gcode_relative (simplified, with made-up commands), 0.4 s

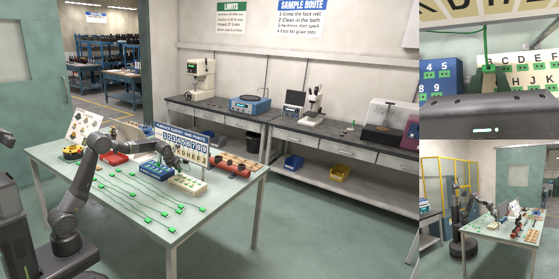R 753 -133 109, 57 2 -82, 3 -100 0, 24. Base. Camera -378 -1280 948, 73 58 -36, 63 -77 4

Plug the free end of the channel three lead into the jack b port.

G91 G1 X3.1 Y-0.2 Z-9.2 A0.0 B0.0 C0.0 S0.0
